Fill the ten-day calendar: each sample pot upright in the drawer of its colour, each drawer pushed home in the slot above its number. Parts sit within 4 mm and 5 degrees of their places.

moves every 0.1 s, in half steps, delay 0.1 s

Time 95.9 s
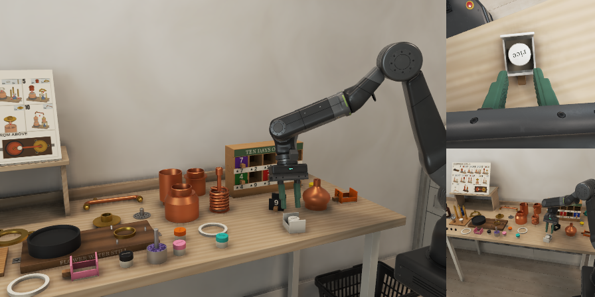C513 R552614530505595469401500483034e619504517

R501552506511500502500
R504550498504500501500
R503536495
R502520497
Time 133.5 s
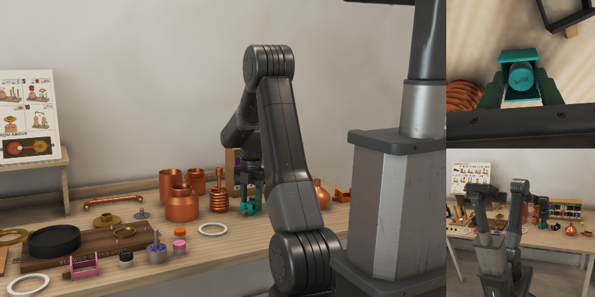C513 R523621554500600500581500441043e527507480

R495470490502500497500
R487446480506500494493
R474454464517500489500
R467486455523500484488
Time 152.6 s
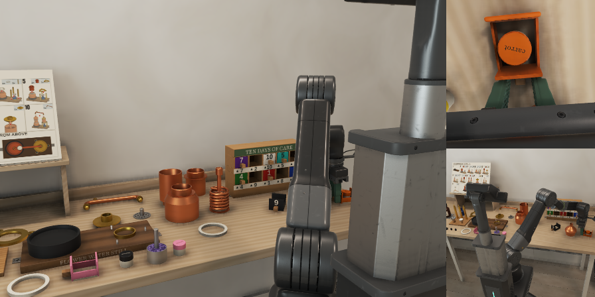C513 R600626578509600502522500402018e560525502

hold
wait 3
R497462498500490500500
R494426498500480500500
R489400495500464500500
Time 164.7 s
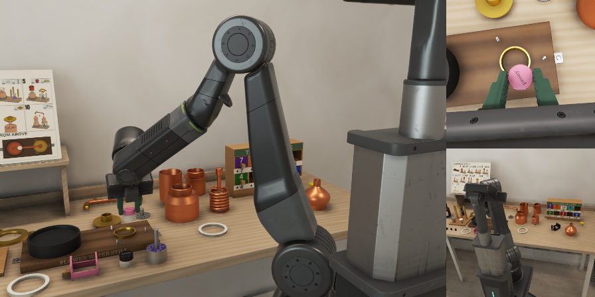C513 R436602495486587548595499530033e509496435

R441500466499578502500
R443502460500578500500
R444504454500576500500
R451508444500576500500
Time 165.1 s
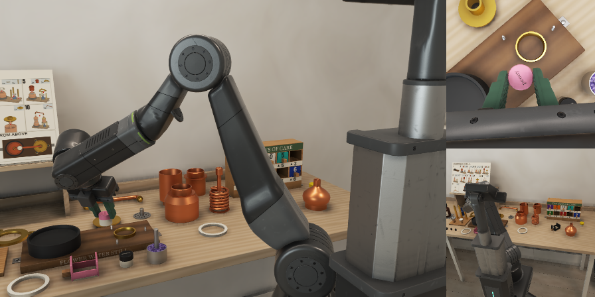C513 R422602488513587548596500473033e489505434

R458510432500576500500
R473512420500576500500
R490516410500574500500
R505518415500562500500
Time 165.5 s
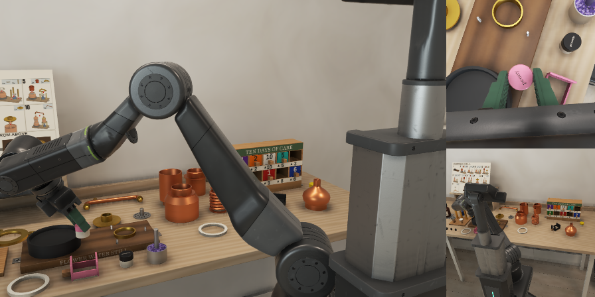C513 R413605473537587534567500426033e472516432

R516516429500546500500
R517510456499528502500
R509504482
R504500498
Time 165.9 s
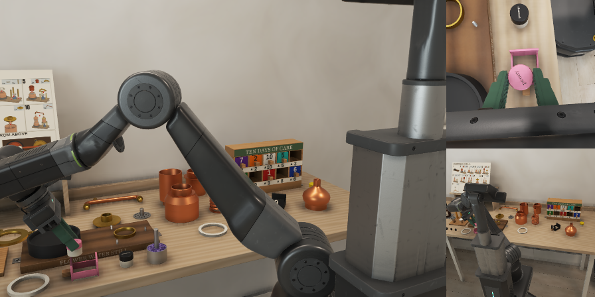C513 R414608459546587519537500407033e469519428

hold
R502498501500500500500
hold
R506502502
R518514505
R526528508
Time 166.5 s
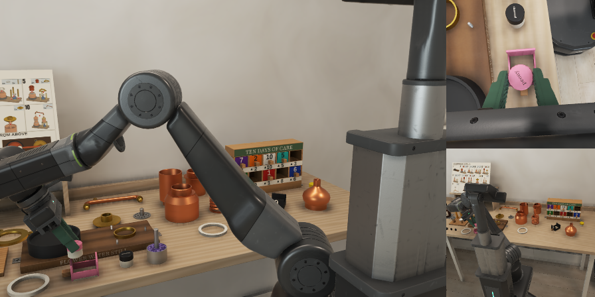C513 R415609458546587518536500407033e469519429

R520540506
R509544504
R504536501
R504524501500500500510
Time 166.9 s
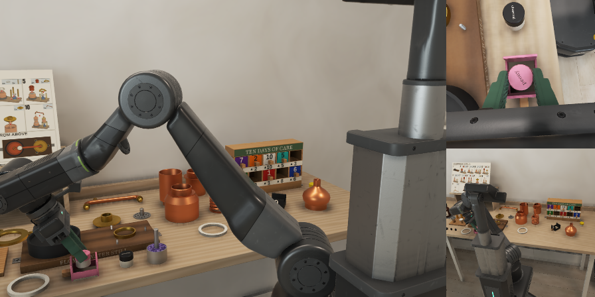C513 R419618460547587518536500407033e468520429

R503510499
hold
hold
hold
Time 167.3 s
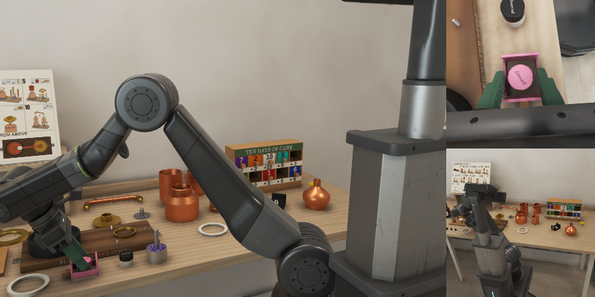C513 R419620460547587518536500407043e468520429

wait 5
R492476497498500506500
R481456492495500511495
R473460487492500519500
R465482484490500527491
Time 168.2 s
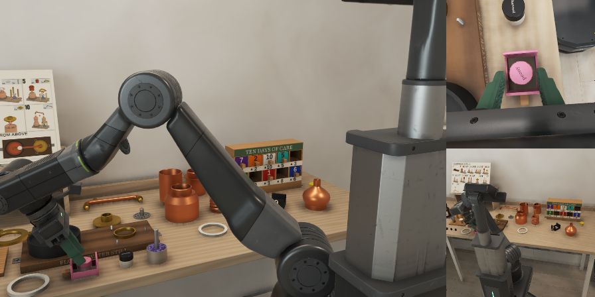C513 R417615459543589517537500407043e470518429

R462500485489500531500
R467514485489500528496
R481536490491500521500
R495552497495500511500
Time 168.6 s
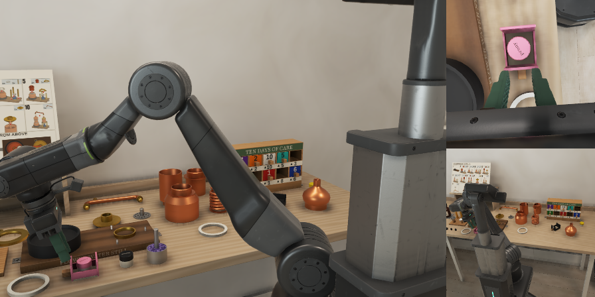C513 R409615456525596510537500407030e474515429

R504550501
R506536502
R504518501
hold
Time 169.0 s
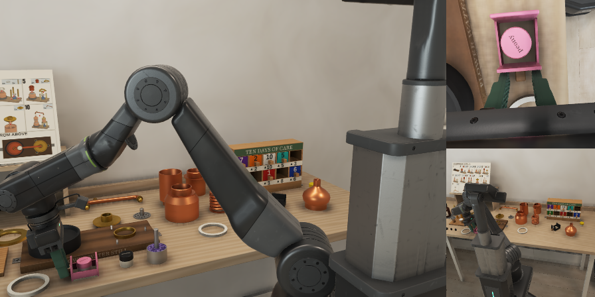C513 R408624455520598507537500407030e472517430

hold
R502498501501500503471
hold
R503498499500500500500
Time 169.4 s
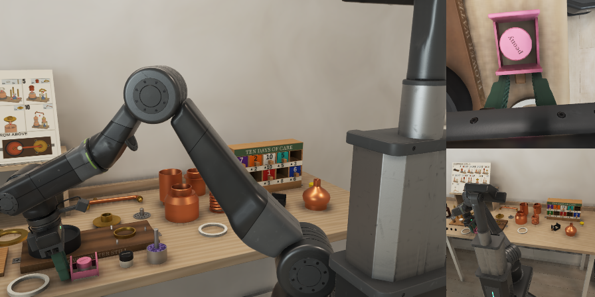C513 R409625455519598508537500407030e472517430

hold
hold
hold
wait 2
R513466509500498500500
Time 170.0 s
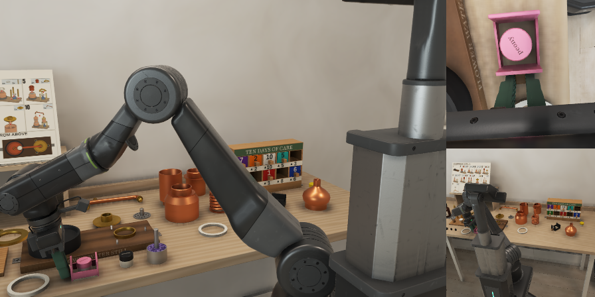C513 R409625455519598508537500407013e472517430

R526432519500494500500
R546418535500490500500
R562424548500486500500
R568426554500484500500
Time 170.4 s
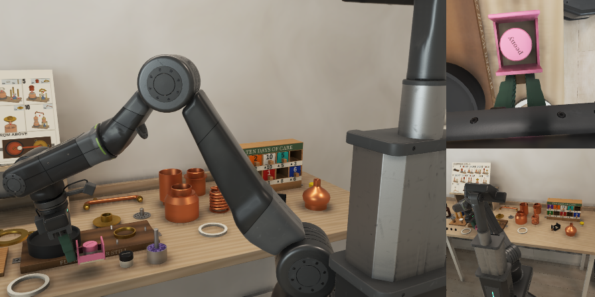C513 R414614459519598508540500409013e479511431

R569426555500482500500
R569428555501480498500
R571430556501480498500
R574436558501478498500
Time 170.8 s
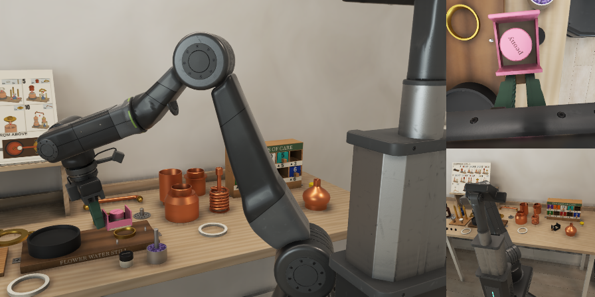C513 R430597473517598511554500416013e499500435

R578442560500476500500
R581448563500476500500
R583456564501476498500
R583462566501476498500
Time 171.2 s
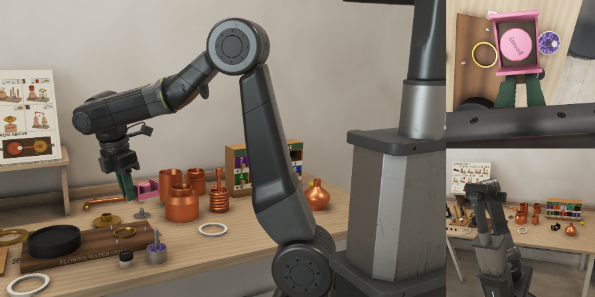C513 R444587484515598513566500425013e511496436

R585468568501474498500
R588474570500472500500
R588480570500472500500
R588484570501472498500
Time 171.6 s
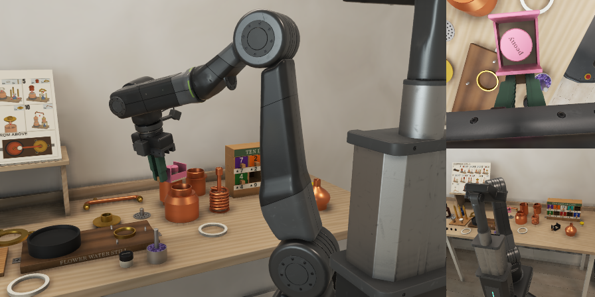C513 R462580499512598516579500439013e523493435

R587488569503472499500
R588492570503472499500
R588494570500472500500
R587498571500472500500
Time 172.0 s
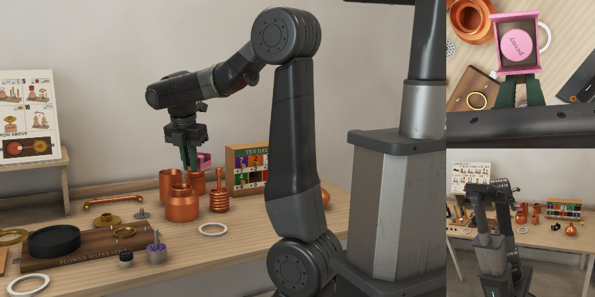C513 R481577514509598518590500457013e531492435

R587500571501472498500
R588504570501472498500
R585506570503472499500
R585508570503472499500
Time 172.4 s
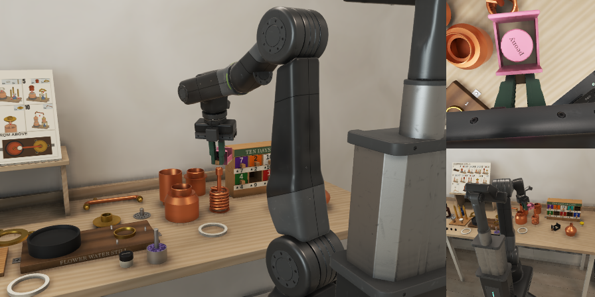C513 R499577529505598519597500477013e533492438

R585512570501472498500
R585516570500474500500
R587520569500474500500
R585526568501474498500
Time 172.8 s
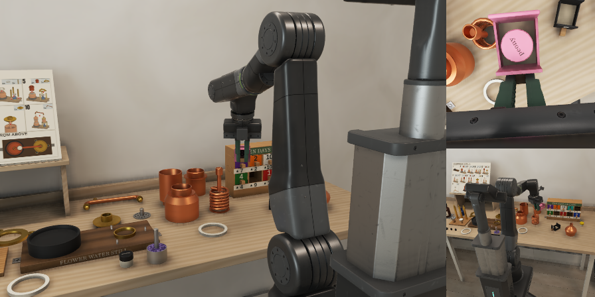C513 R518580544500598520600500497013e534493446

R583530566501476498500
R582536565501476498500
R580542564502476501500
R578548560502478501500
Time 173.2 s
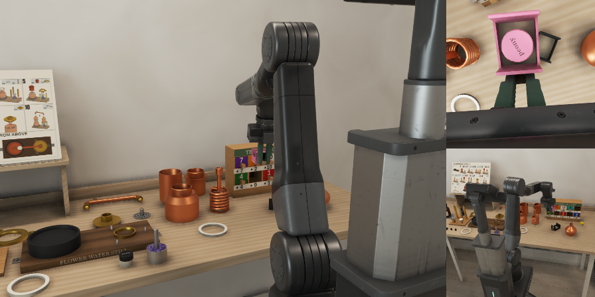C513 R536587559497598520599500515013e536497460

R574554558501480498500
R571558556501482498500
R571560556501484498500
R572560554502484501500
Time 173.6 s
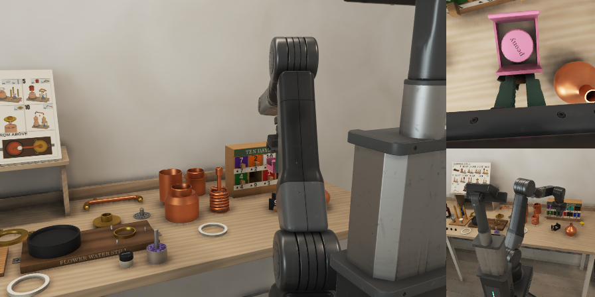C513 R552598572494598519595500530013e541504477

R568558554502486501500
R546546554501490498500
R521530548501494498500
R506514528
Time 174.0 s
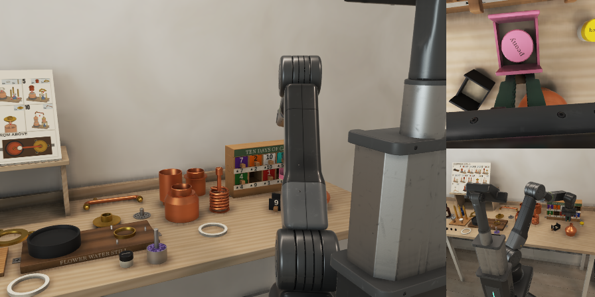C513 R565611584491598518592501540013e547514492

hold
hold
hold
hold
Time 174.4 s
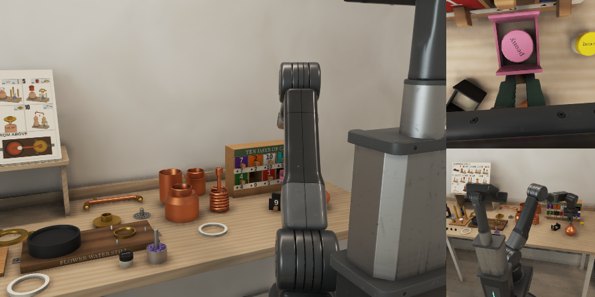C513 R566613588491598519591500541013e548516495

hold
R497496498
R495496497
hold
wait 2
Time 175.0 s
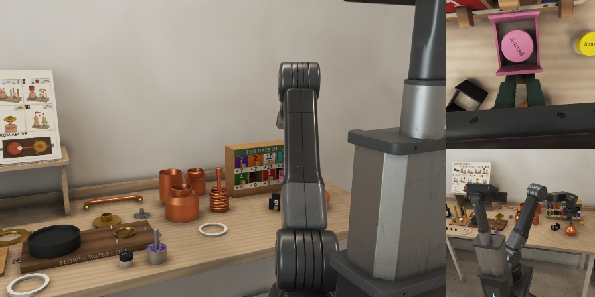C513 R565613588491598519591500541013e548516495

R497498505
R491496513
R490496519
R490498519
R489498521
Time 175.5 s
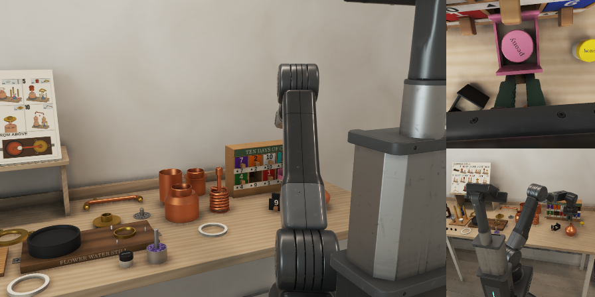C513 R564612590491598519591500541013e547518497

R487498523
R488498526
R485498526
R485498526
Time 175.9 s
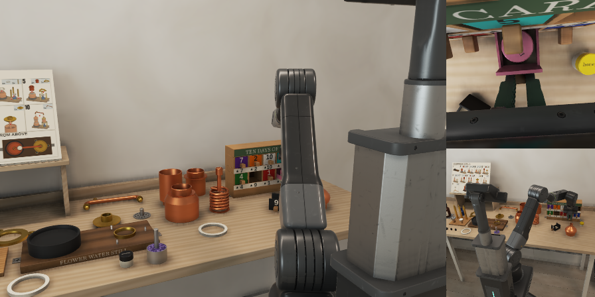C513 R562612595491598518591500541013e546521501

R486498525503500499510
R493498514502500501508
R497498505500500500500
hold
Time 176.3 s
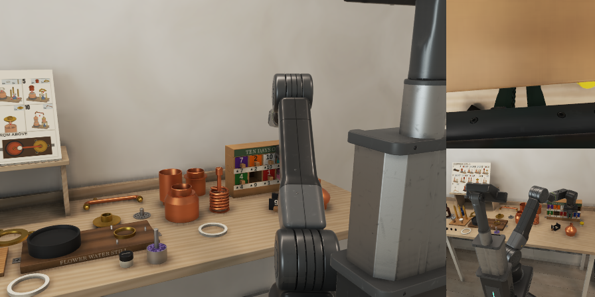C513 R560613600491598519591500541013e545524504

hold
hold
R499498497503500502500
R499498497514500507500
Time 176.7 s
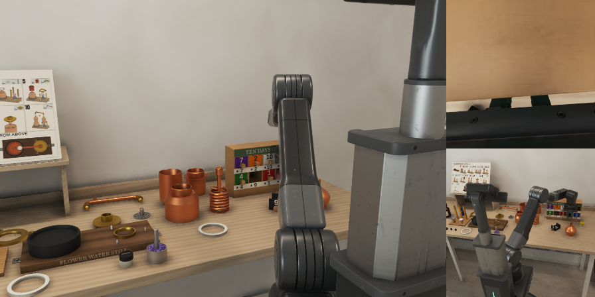C513 R560613600492598519591500541021e545524504

R499496497528500511500
R498494496533500515500
R497496498532500514500
R497498505521500509500
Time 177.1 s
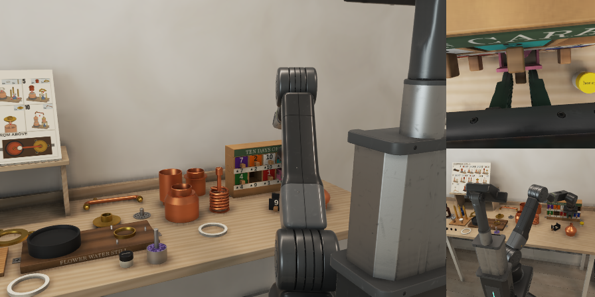C513 R560612600484593534591500541021e547519498

R495498511
R492498516
R488498518
R488498518
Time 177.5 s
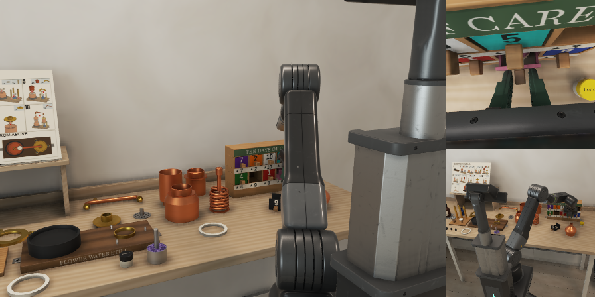C513 R559612602481588543591500541021e548518497

R489498517
R493496510
hold
hold
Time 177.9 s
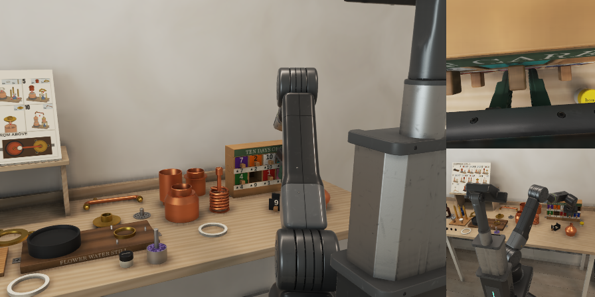C513 R557612606481589542591500541021e547520499

hold
R509488468502502501503
R513474432502504501506
R495454409500508500500
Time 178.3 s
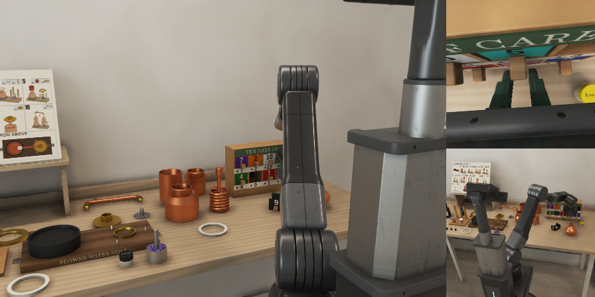C513 R559611602481588543592500540021e547518497

R468442403500510500509
R453436400500512500500
R449434399500514500504
R443440401498514499500
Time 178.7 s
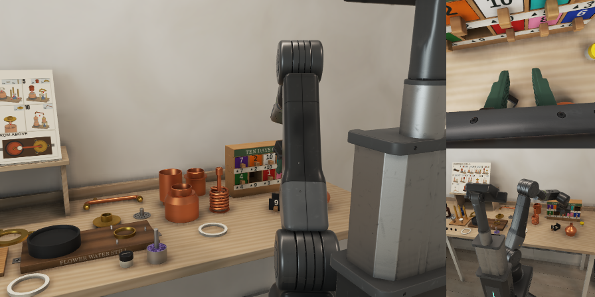C513 R552599581484588545595500533034e544504478

R439446400498516499503
R434456400500518500500
R432462400500518500504
R426470401500518500500
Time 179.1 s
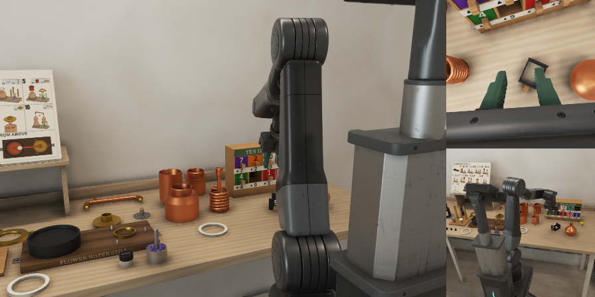C513 R539588560490588547598500521041e539494454

R423476402500520500503
R420484402500520500500
R419488404499520502504
R417492405501520503500
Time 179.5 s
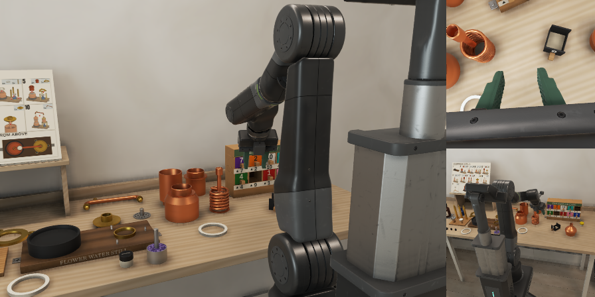C513 R523584539498588548600499506048e540491432

R415494406502522501503
R414496408500522500500
R413500410499522502500
R413502410499520502500
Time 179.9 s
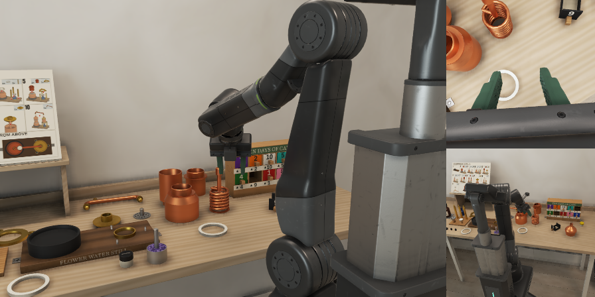C513 R505582519505587549600499490051e545491422

R412502409499520502500
R412504409499520502500
R411508410499520502500
R408512414498520499500
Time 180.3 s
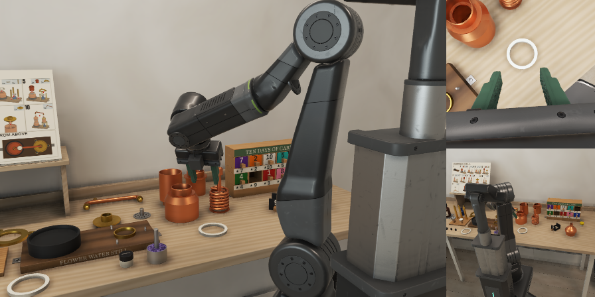C513 R487583499512587549597500476051e547491423

R406520414498520499500
R405530419497518501500
R405540423497518501500
R403552432497516501500
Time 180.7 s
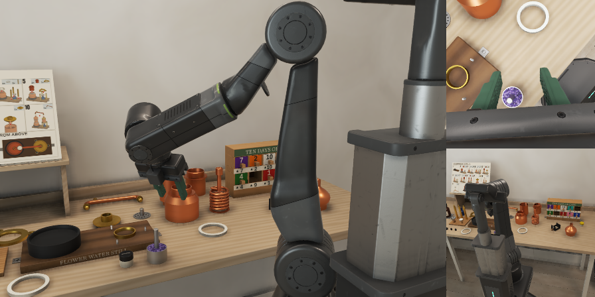C513 R467588481519586547593500463051e533491427

R405562440499514502500
R412574452500514500500
R419580463498512499500
R435572479497510501500
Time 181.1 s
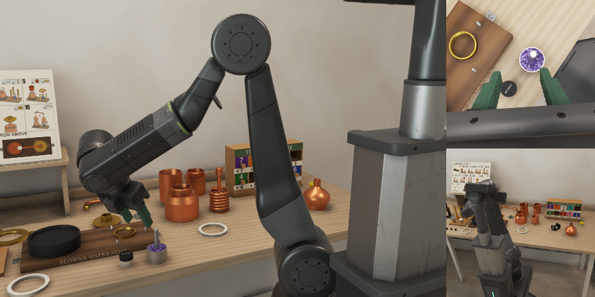C513 R448601469524586545588500453051e509496427

R457556489
R479530496499502502500
R494510498
hold
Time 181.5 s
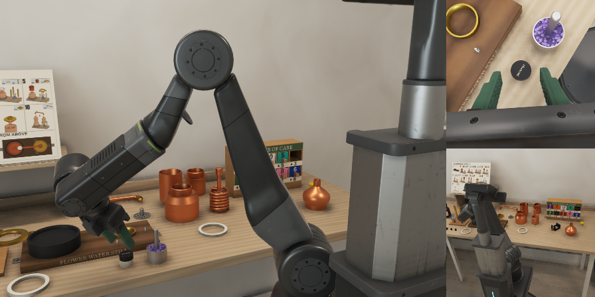C513 R439611467525586544587500450051e494502426

hold
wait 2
R503500502
R505500503
hold
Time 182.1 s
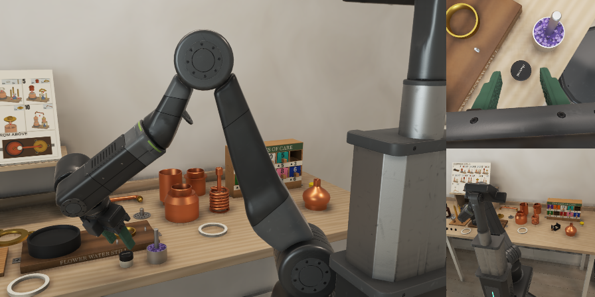C513 R440611467525586543587500450051e494502426

hold
hold
R504524508
R507546514500500500497
R508548513
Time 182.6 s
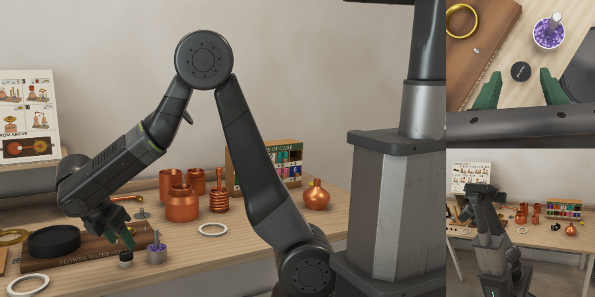C513 R440613468525587543587500450051e493502427

R506534506
R503518502
R502506501
hold
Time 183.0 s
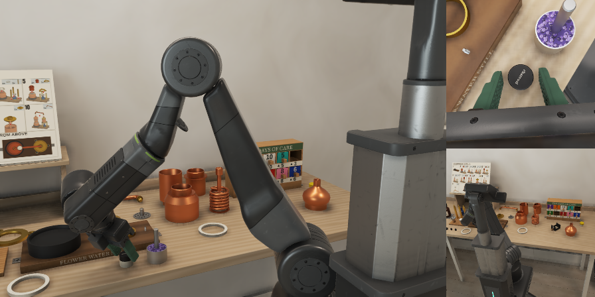C513 R441621470525586543587500450048e488505428

R503498499500500500480
hold
hold
hold
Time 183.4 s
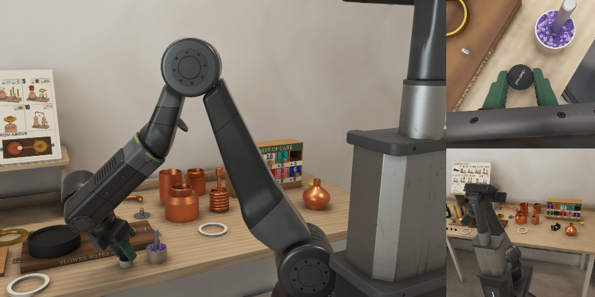C513 R441621470525586543587500450033e488505428

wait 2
R502464501
R502428501
R503400499
R503394499
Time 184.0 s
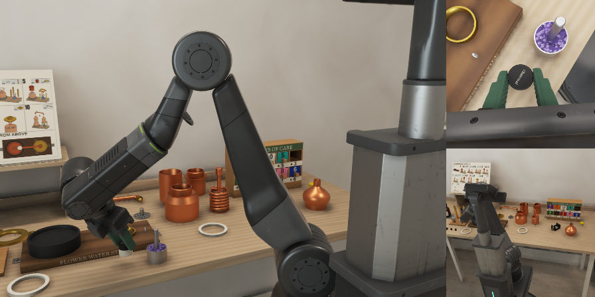C513 R441611470525587543587500450033e493502428

R500408500
R500434500
R502464501
hold
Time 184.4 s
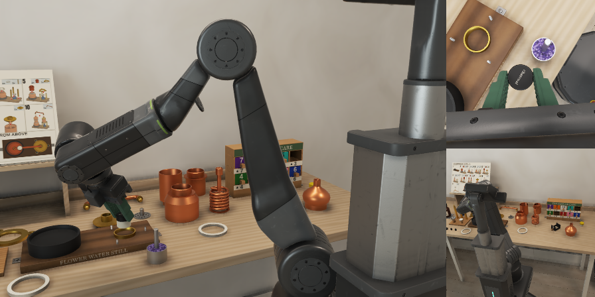C513 R441594470525587543587500450033e503498427

hold
hold
B500498500
B501493500
B503485500
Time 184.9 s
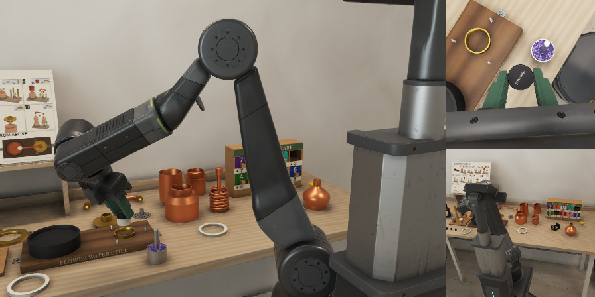C513 R441594470525586544587500450033e504498427

B504476501
B505468501
B506461501
B507455500
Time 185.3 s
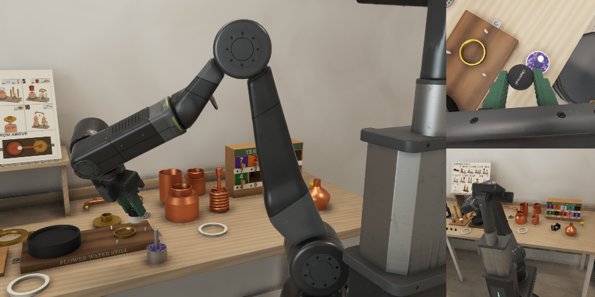C513 R449594475525586544587500450033e512498432

B508449501
B509443501
B510438501
B510435501
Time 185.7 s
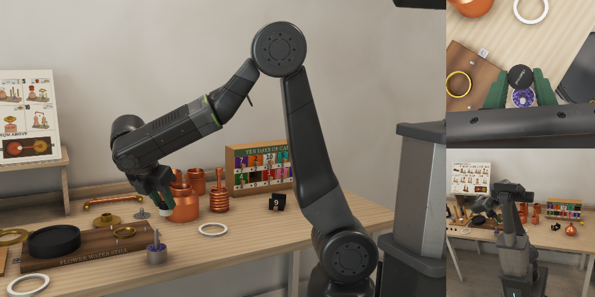C513 R467594486525586544587500450033e530498444

B511432501
B511430501
B511428502
B511428502
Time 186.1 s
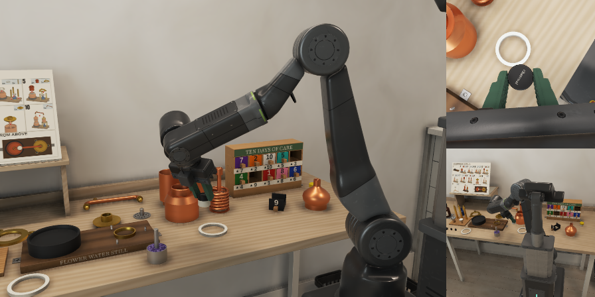C513 R491594502525586544587500450033e555498460

B512429501
B511432501
B511434501
B510437501
